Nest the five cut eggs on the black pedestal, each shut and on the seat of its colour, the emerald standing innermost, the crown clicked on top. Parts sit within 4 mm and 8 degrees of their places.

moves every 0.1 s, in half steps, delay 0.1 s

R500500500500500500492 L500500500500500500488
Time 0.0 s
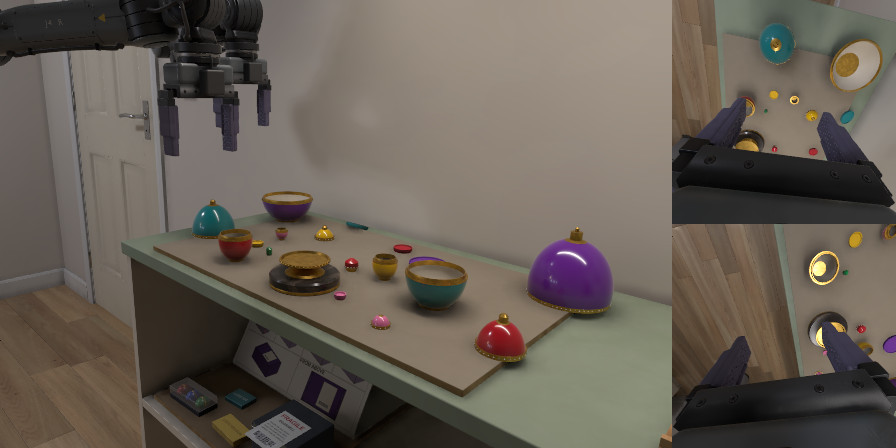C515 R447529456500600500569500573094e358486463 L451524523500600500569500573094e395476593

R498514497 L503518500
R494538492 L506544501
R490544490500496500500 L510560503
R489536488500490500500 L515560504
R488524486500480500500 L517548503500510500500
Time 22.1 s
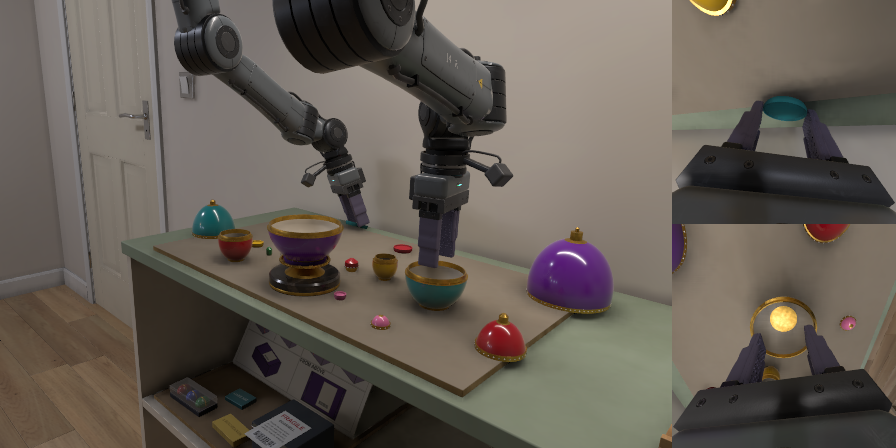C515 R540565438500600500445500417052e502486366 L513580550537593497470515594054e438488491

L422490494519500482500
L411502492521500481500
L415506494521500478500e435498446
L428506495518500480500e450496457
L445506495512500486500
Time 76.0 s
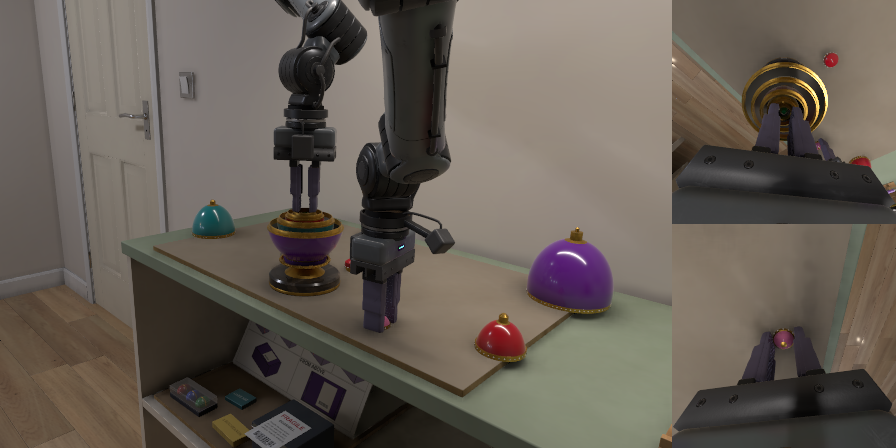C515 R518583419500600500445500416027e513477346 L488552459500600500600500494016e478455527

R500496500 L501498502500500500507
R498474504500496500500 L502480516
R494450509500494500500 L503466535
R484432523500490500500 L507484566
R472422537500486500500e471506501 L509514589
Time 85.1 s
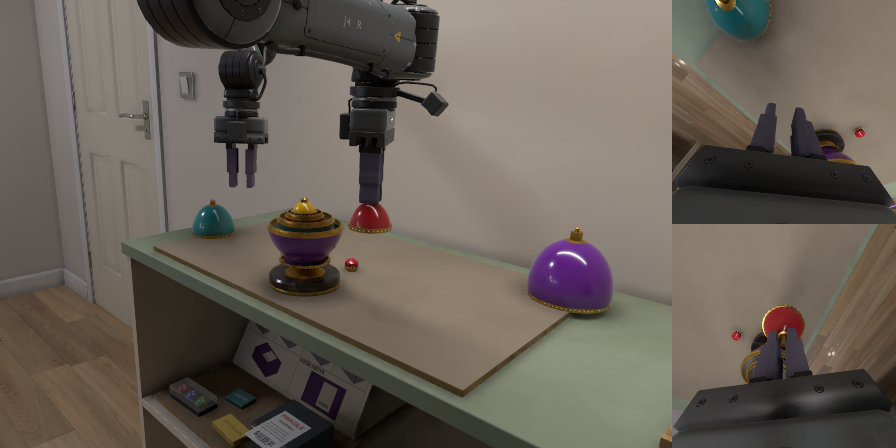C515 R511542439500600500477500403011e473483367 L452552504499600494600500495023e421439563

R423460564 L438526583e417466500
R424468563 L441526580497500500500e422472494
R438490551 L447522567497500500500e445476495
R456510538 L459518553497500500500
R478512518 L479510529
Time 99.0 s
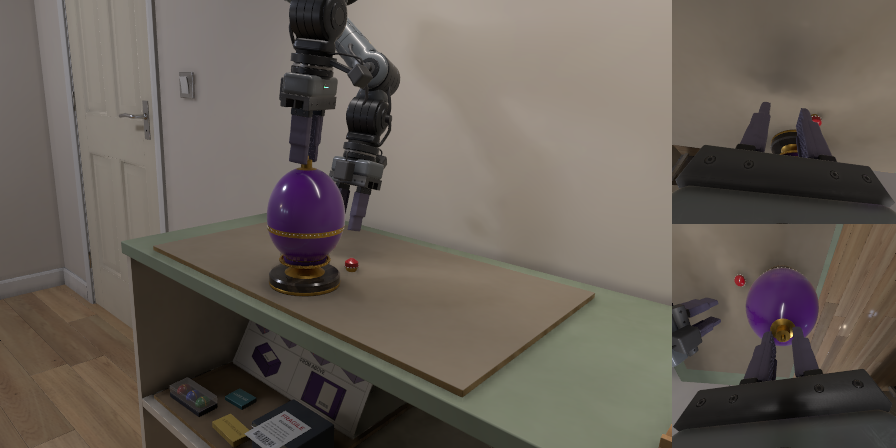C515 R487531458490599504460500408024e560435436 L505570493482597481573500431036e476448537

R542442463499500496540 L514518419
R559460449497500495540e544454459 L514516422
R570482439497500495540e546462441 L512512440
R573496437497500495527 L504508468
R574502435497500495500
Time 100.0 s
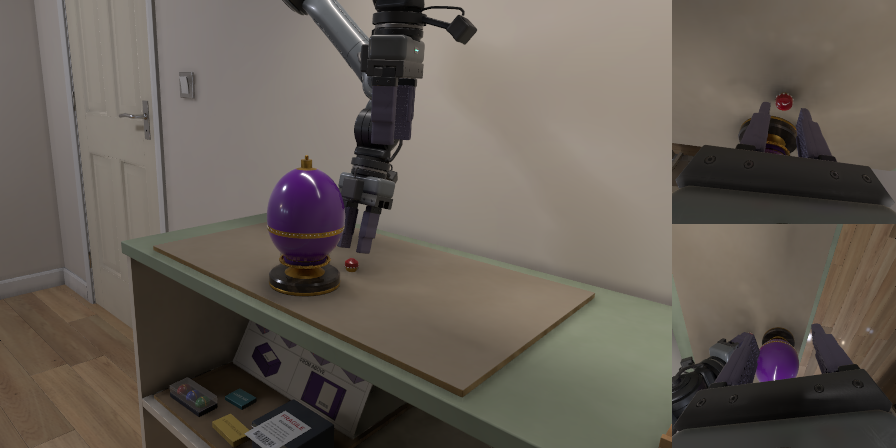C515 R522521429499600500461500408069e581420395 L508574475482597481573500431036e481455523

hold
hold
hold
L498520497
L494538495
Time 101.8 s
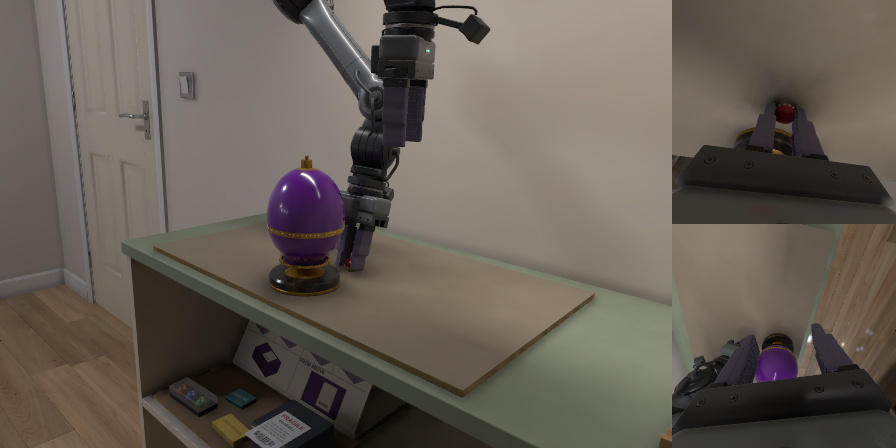C515 R523521428500600500461500408069e581420394 L507582473482597481573500431025e480459518

L500442500
L497418500e507454551
L494404495e506446554
L490398492e504446551
L485396489
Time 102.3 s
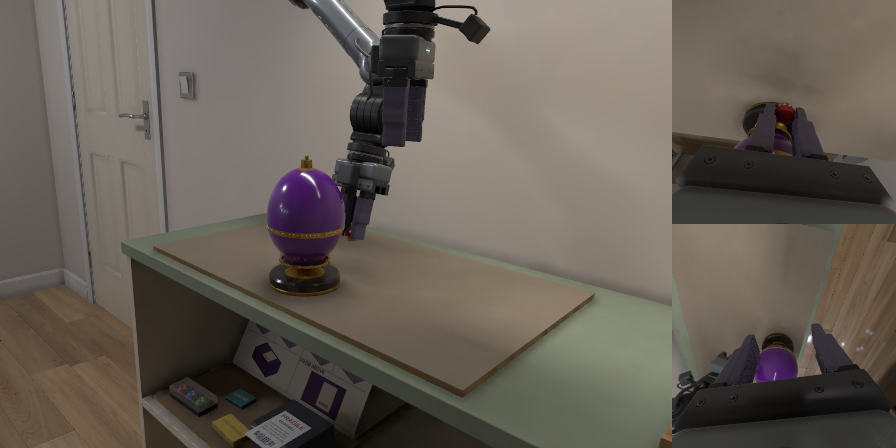C515 R523521428500600500461500408069e581419394 L507565473483597481573500431025e481450529

L479398483
L475402478
L465406471
L458412464
L450420457
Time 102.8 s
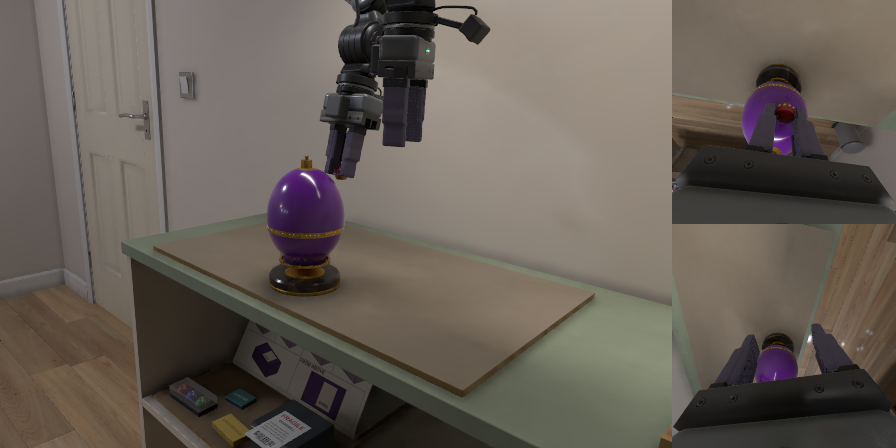C515 R523521428500600500461500408069e581419394 L499534467483597481573500432025e481436540

L446434455e515480494
L452472460
L465508471
L481516484
hold
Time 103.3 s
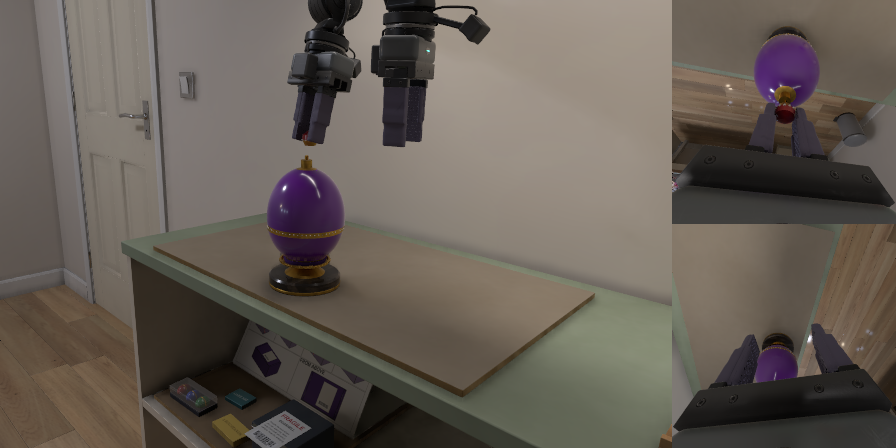C515 R523521428500600500461500408069e581419394 L487525456482597481573500431025e483437537

hold
hold
L502508499
L503516500
L501518502
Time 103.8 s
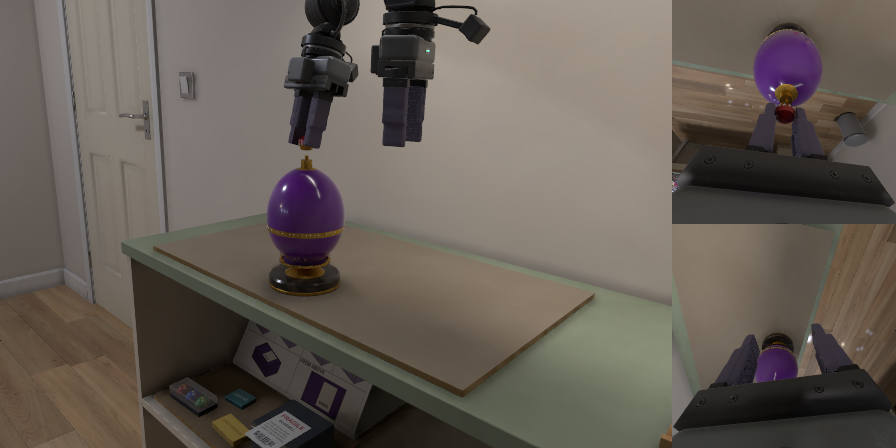C515 R523521428500600500461500408069e581419394 L488527456482597481573500431025e483438537

L500514500500500500510
L500508500500500500506
hold
hold
L500498500502500499500
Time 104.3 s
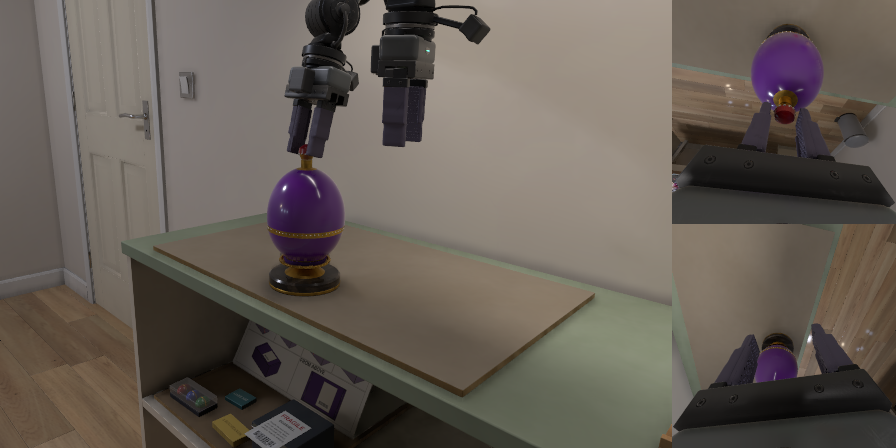C515 R523521428500600500461500408069e581419394 L488529457482597481573500431031e483439537

L503492500510500490500
L504484502521500481500
L505480504524500476500e549468456
L503480505523500477500e556456448
L502486503514500488500e537470462
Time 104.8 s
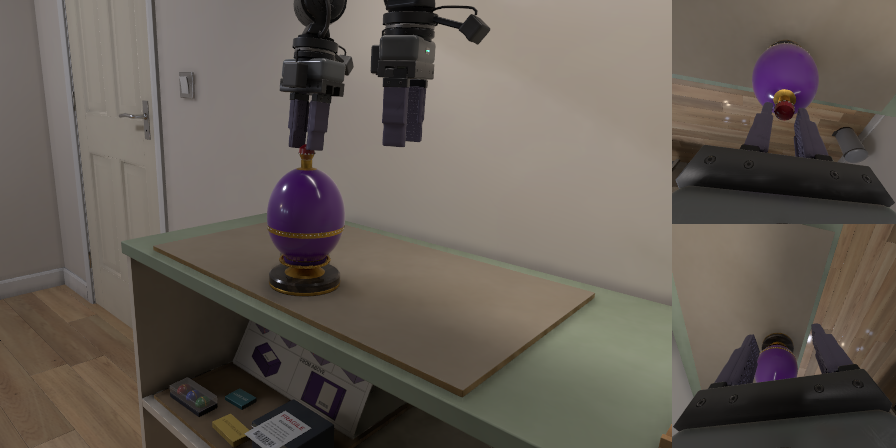C515 R523521428500600500461500408069e581420394 L488526457497600496573500431031e492432528

L501496502505500497500
L501500502
L499500498500500500469
hold
L500500500
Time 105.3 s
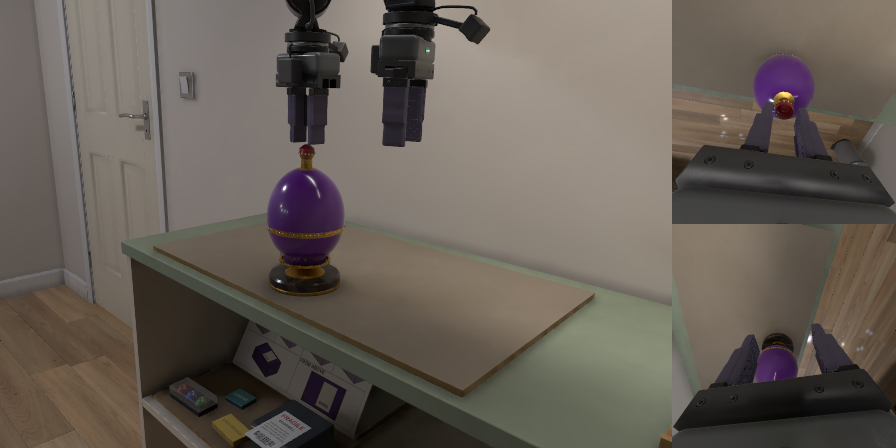C515 R523521428500600500461500408069e581420394 L489525458500600500573500432031e494431526

hold
hold
hold
hold
hold
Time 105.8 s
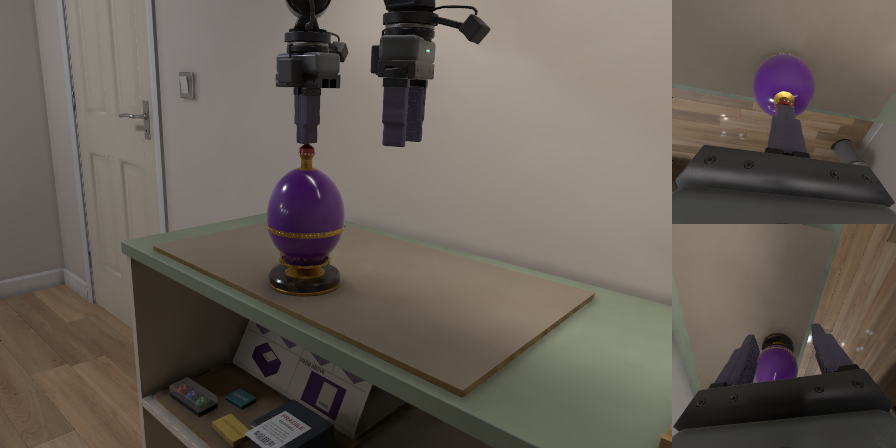C515 R523521428500600500461500408069e581420394 L489525458500600500573500432000e494431526

L500502500
L500510500e502498496
L500518500e505496494
L498524501e506496491
L498530501e504500492
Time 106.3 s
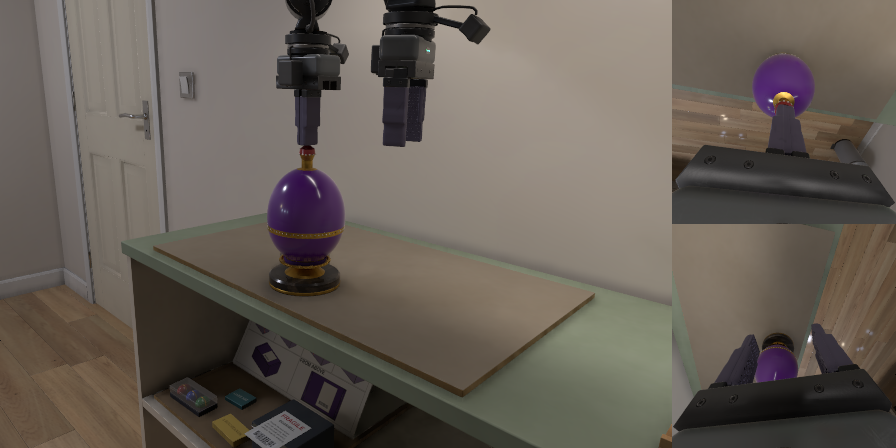C515 R523521428500600500461500408069e581419394 L489526457500600500573500431000e495429525

L498532501
L498528501
L498514501
L498498504500500500540
L491484521500500500540
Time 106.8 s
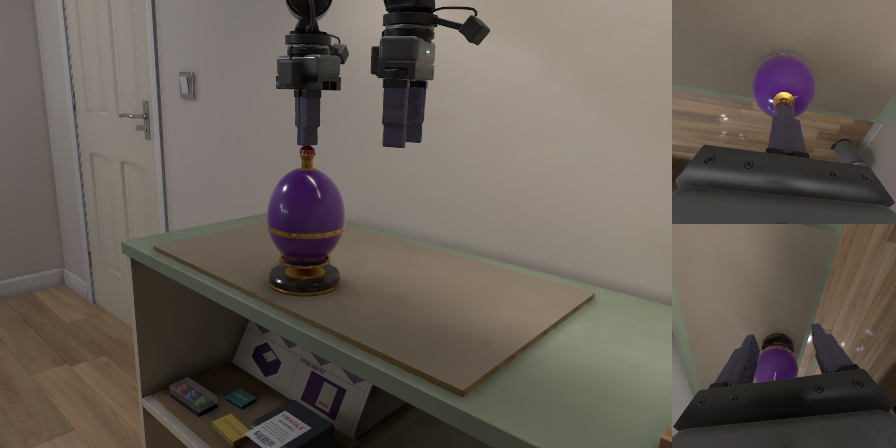C515 R523521428500600500461500408069e581420394 L489525458500600500573500431000e496428525

L483472546500500500540
L475474572500500500540
L467480589500500500540
L463482597500500500537
L465484596e421460590
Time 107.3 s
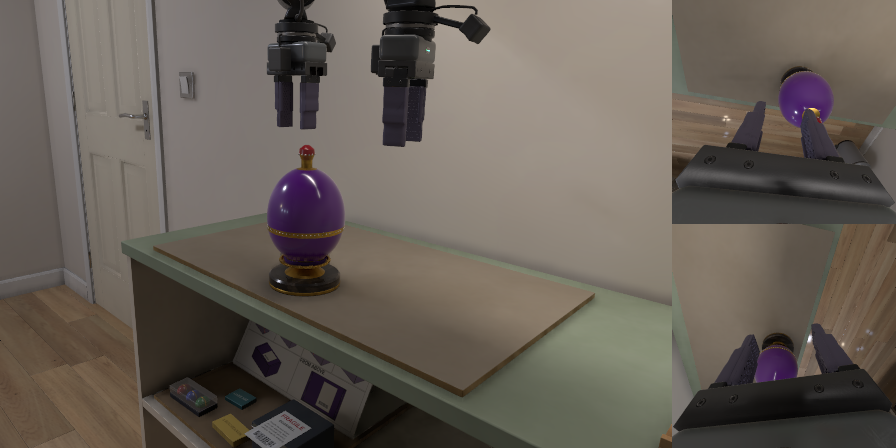C515 R523521428500600500461500408069e581419394 L481519478500600500573500431062e483420545

L470488582
L476490563
L487494534
hold
L500502500
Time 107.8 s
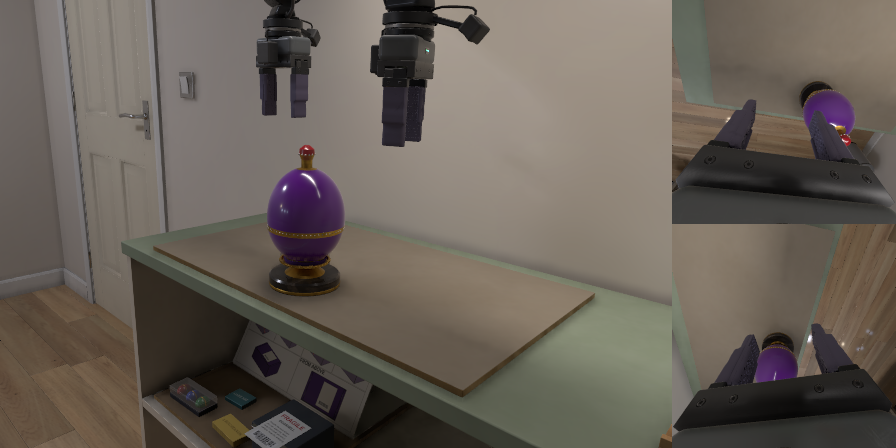C515 R523521428500600500461500408069e581420394 L476517492500600500573500431070e469414557

hold
L500500500
hold
hold
hold
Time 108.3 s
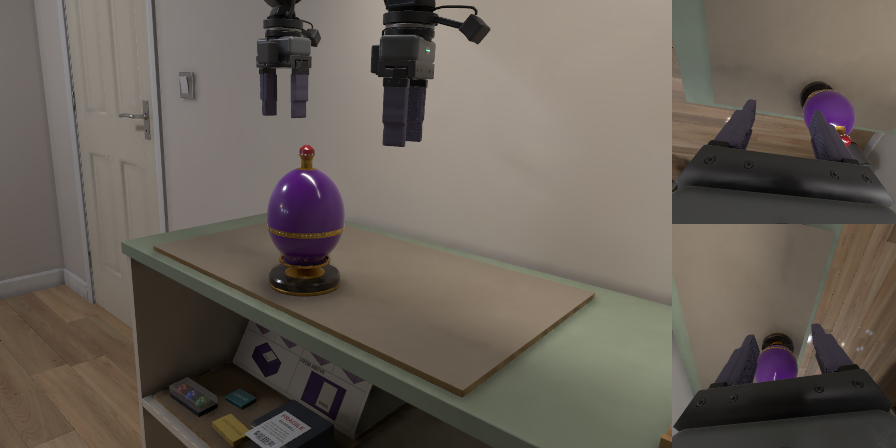C515 R523521428500600500461500408069e581420394 L476517491500600500573500431070e469414557

hold
hold
hold
hold
hold
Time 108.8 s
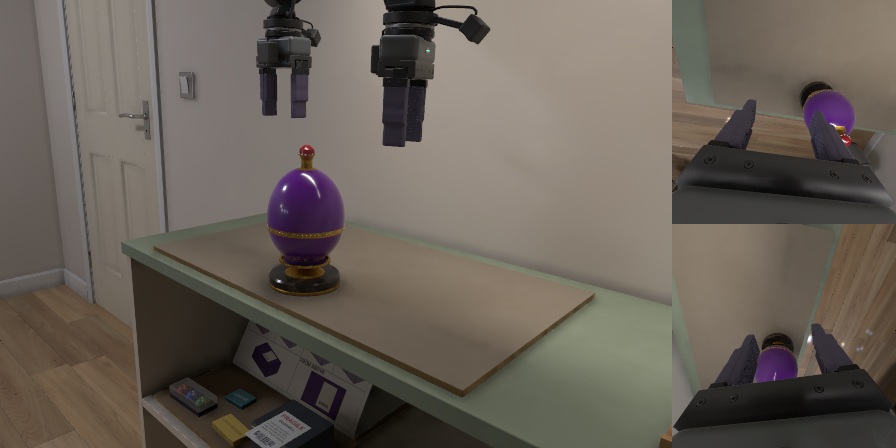C515 R523521428500600500461500408069e581420394 L476517491500600500573500431070e469414557

hold
hold
hold
hold
hold
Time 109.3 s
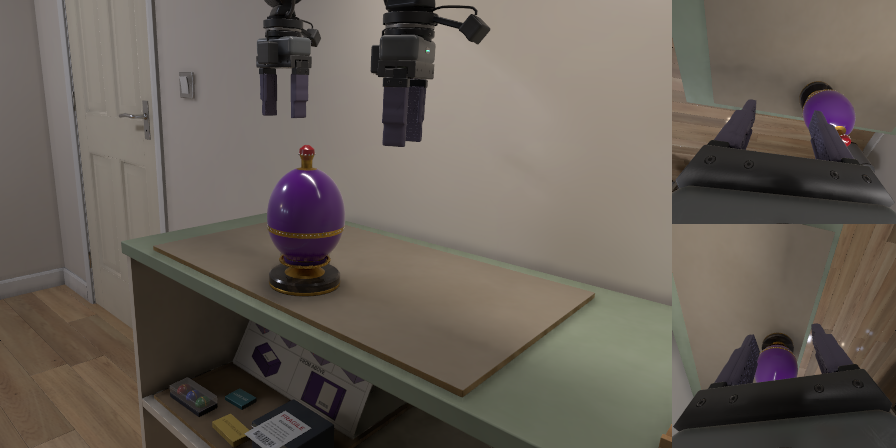C515 R523521428500600500461500408069e581420394 L476517491500600500573500431070e469414557

done
